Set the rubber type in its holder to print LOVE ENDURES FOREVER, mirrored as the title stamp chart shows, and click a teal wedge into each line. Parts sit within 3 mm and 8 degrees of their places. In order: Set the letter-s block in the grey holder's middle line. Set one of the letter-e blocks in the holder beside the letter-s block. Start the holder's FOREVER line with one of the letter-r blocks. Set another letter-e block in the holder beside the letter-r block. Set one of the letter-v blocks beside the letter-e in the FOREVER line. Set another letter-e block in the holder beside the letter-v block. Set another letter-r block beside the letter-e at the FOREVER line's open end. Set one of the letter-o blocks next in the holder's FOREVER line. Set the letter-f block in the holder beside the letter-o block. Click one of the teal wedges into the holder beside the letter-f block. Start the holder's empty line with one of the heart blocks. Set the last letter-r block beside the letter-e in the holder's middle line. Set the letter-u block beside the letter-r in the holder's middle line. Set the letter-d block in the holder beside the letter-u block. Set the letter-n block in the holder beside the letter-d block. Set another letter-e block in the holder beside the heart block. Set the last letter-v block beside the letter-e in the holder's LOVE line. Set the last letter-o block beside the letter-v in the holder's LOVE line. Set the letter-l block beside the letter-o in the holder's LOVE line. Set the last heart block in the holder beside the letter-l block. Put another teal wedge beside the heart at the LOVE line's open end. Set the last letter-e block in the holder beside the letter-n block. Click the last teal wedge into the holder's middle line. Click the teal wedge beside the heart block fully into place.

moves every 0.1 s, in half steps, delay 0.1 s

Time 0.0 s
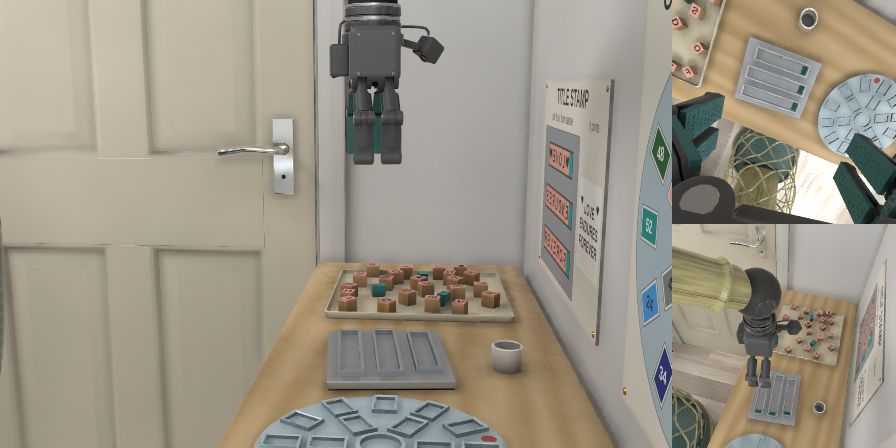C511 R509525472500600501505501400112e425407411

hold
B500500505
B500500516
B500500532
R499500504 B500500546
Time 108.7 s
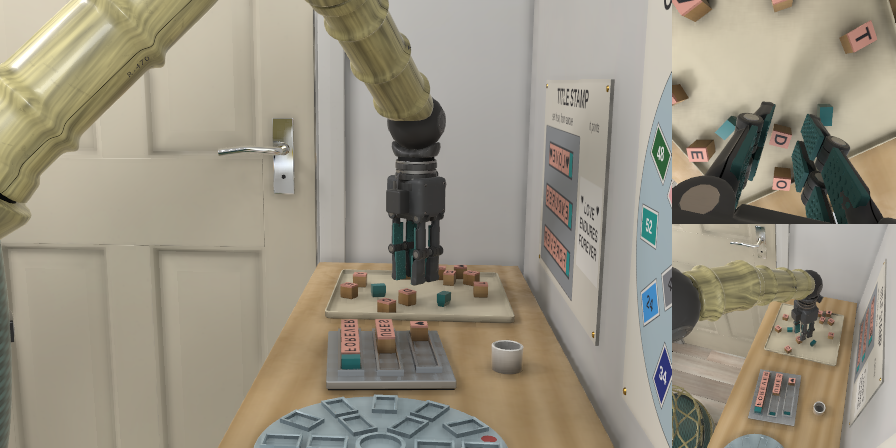C511 R528576542500600500562500422030e479459450

R502526500
R500526500
R498518500
R500510500500500500489
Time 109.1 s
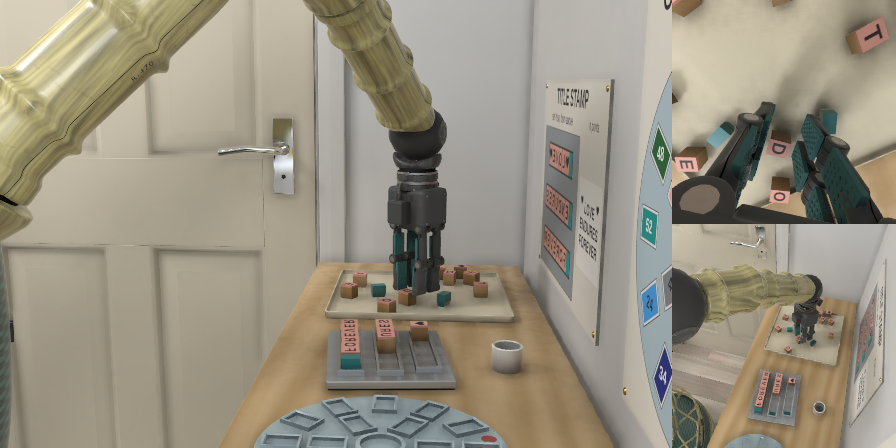C511 R528582542500600500563500422030e480461451

hold
R500500500
hold
R500500500500500500496
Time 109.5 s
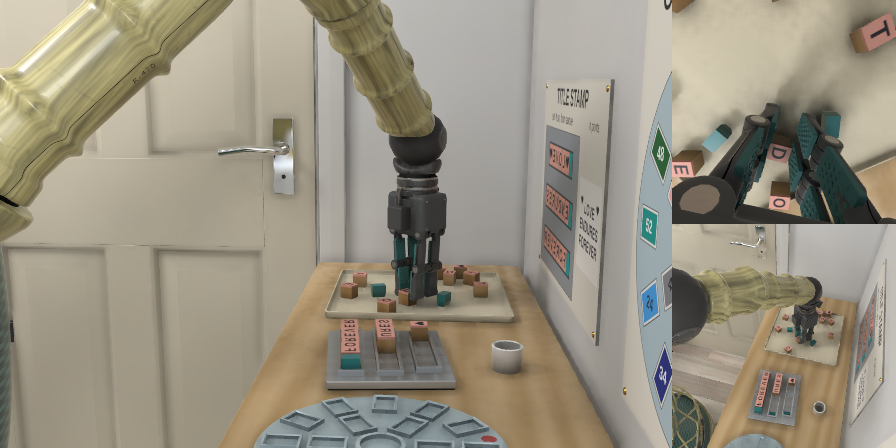C511 R528582542500600500563500422021e480461451

hold
R500498500
R498486500
R498472500
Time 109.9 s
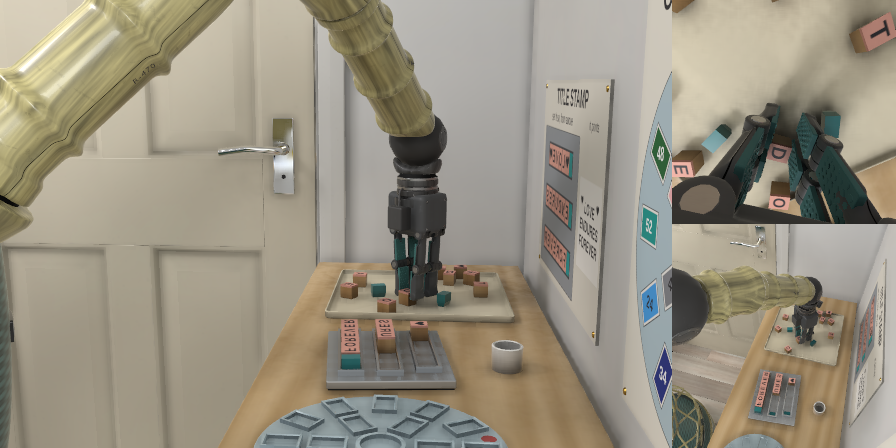C511 R528582542500600500563500422021e480461451

R498454498e493486483
R499446494500506500500
R495452479500520500500
R491464460500536500500
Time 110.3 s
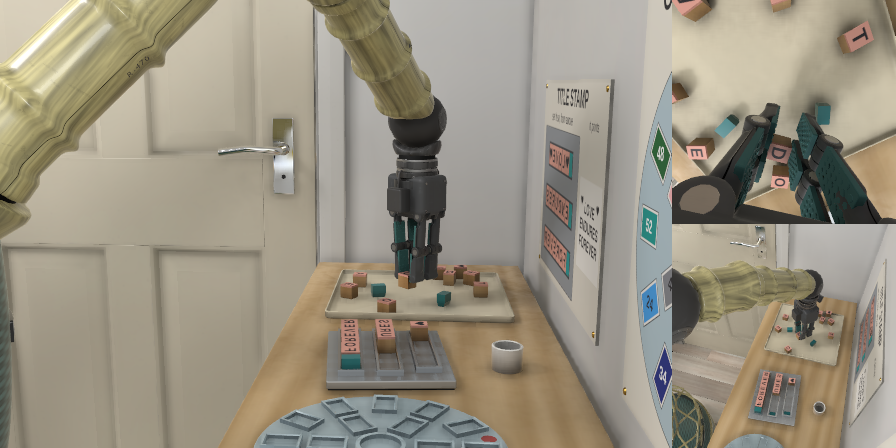C511 R528572541500600501560500420021e476456447

R484480437500556500500
R482492416500574502500
R478498403500588502500e437448475
R477500395498594500500e430446480
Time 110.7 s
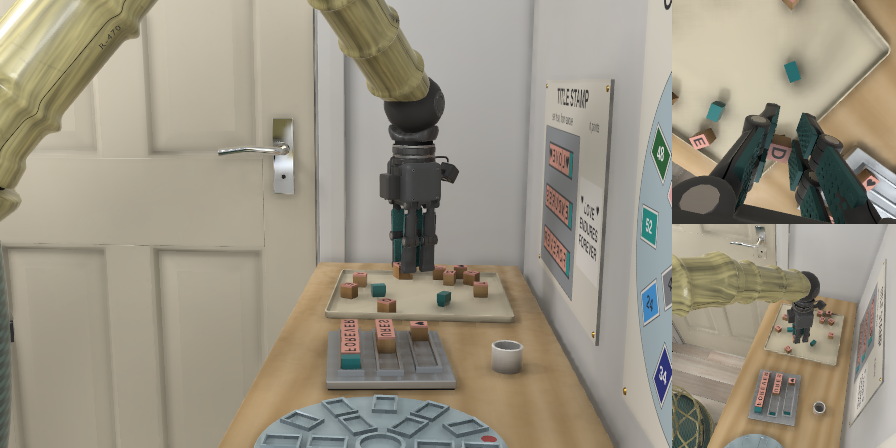C511 R525569526500600501517501402021e465445441

R475498392498596500500
R475498394498598500500
R475498392498598500500
R475500392498596500500
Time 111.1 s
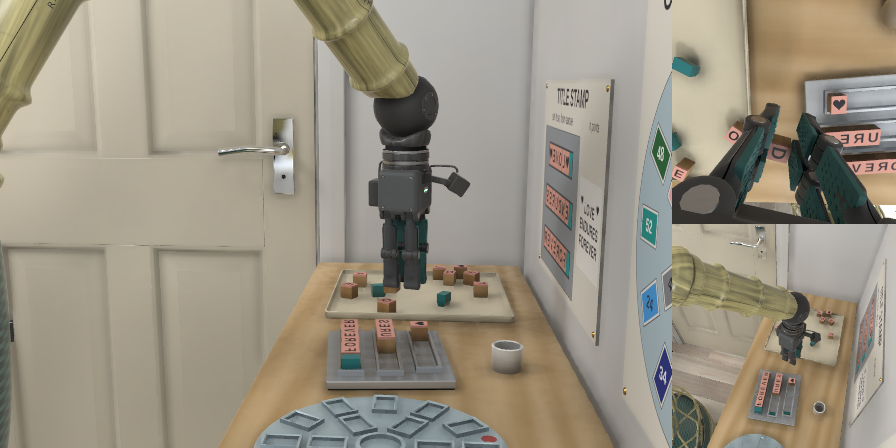C511 R520569503501600501447501415021e448435440

R475502392500596500500e432472507
R477506397500594502500e441480510
R481508410498582502500e452486518
R484510428498566500500e464492520
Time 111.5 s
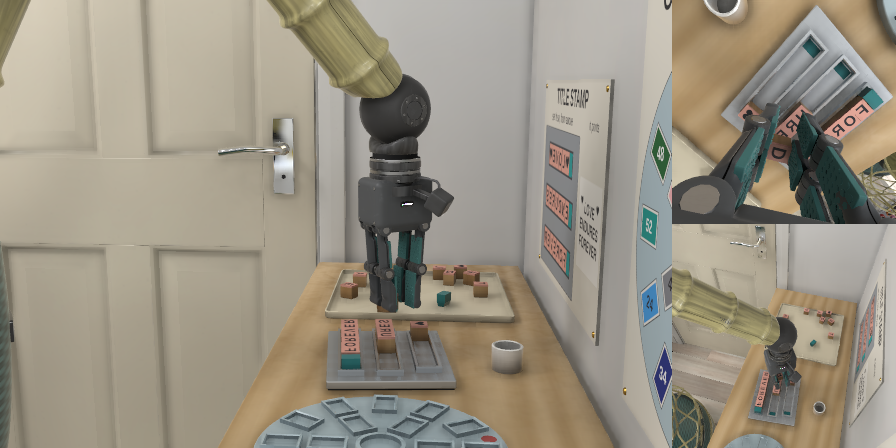C511 R515570480500600501405501470021e435430441

R488510451498546500500
R493508470498528500500
R496504487
hold
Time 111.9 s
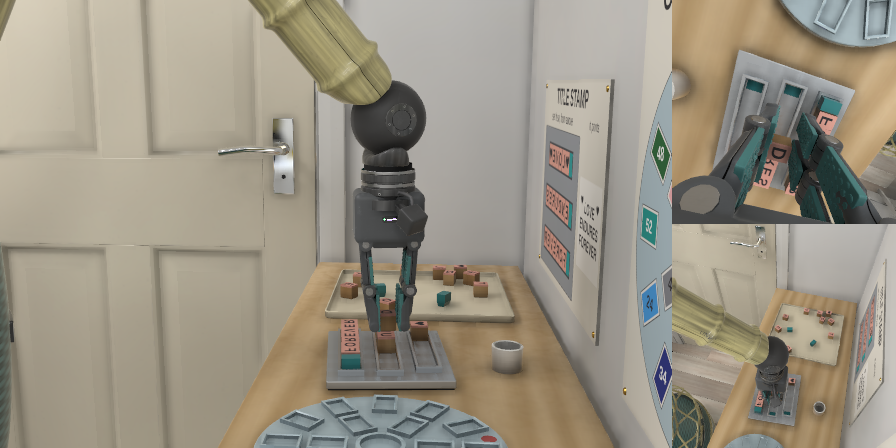C511 R513572470501600500400501500021e432429444

R500500500500500500500
hold
R500502500
R502512500
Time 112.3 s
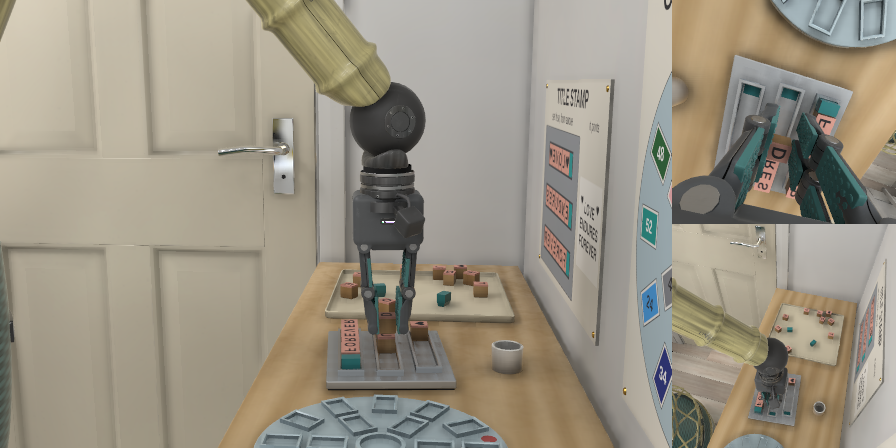C511 R513572470501600500400501500021e432430444

R502524500502500500500
R502530500
R500526502
R499520506
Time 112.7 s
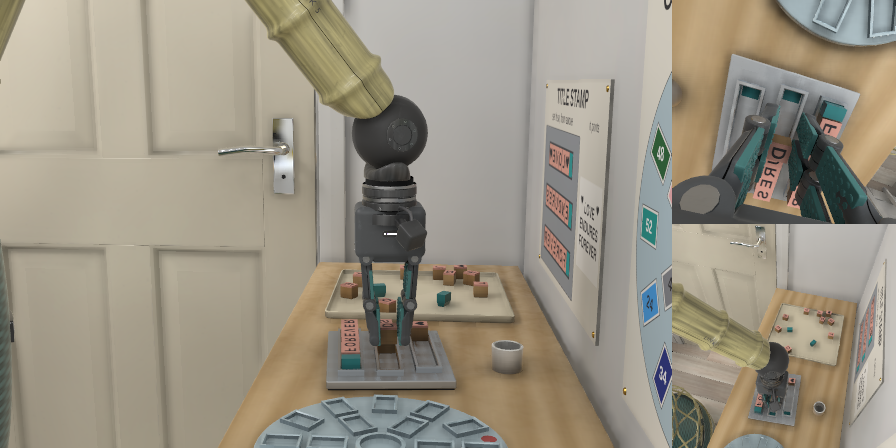C511 R514577470500600501400500500021e436431445

R501516508
R499514506
R499510504
R500506502
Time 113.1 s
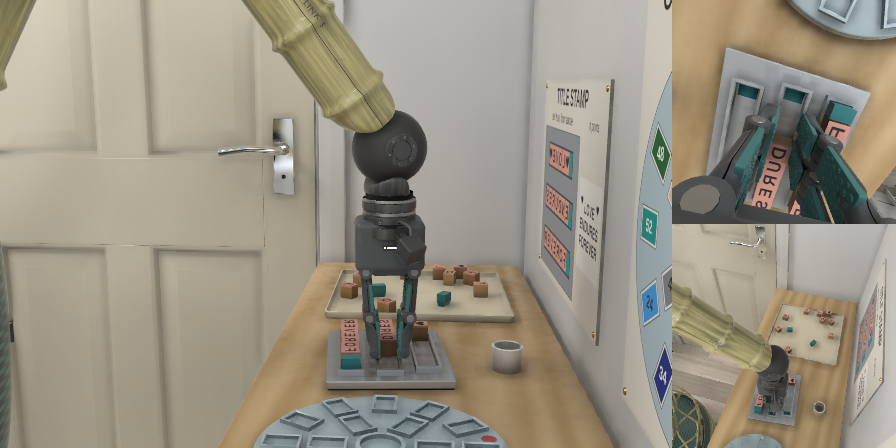C511 R514580471500600501400500500021e438432446

hold
hold
R500502500500500500514
R500502500500500500508
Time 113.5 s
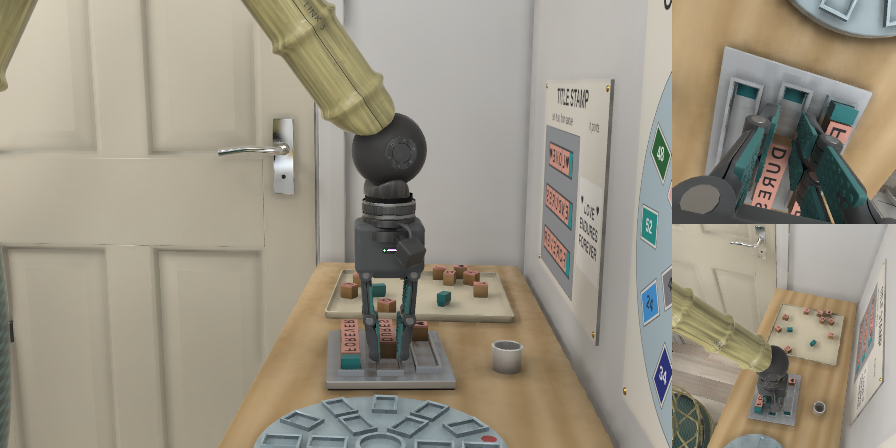C511 R514581471500600501400500500026e439432446

hold
hold
hold
hold
R500494500
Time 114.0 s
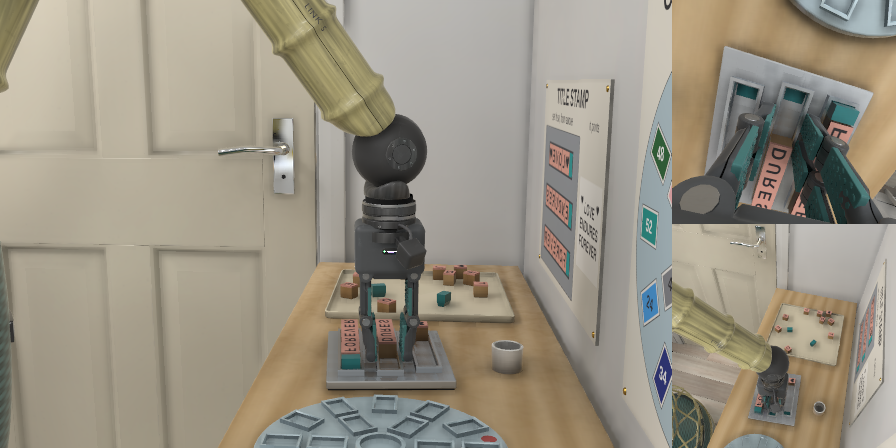C511 R514581471500600501400500500029e439433446

R500484500
R501472504
R502460511500496498500
R510458528499490496500e478490498
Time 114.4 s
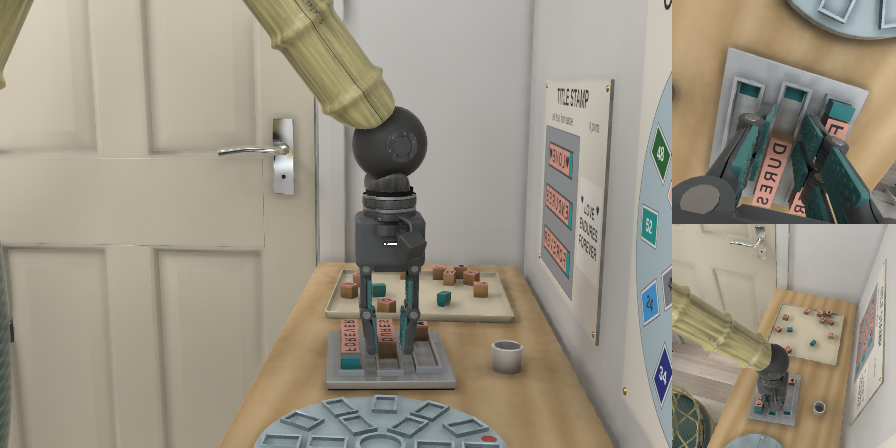C511 R514577472501600501400501500029e435431446

R519464554497480493500e485500516
R530478584494468489500e495512544
R542488612492458487500
R546492627490454484500
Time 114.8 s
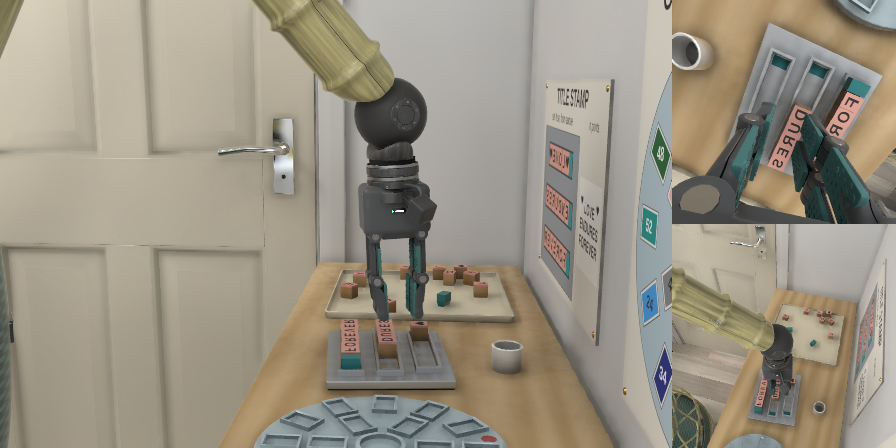C511 R519570486507600499402507481029e433433454

R549494632489452484500
R550494636487450484500
R548496636485450483500e523542569
R550498636482450485500e542542550
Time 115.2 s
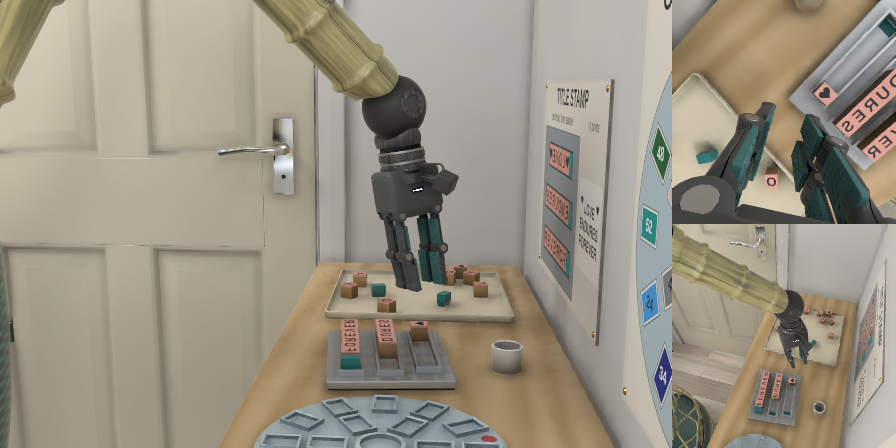C511 R529569514519598494416513447029e436441471

R550498636482450485500e552548543
R550500636480450487500e557554544
R550506636478452486500e565564545
R550514626480456487500e563570549
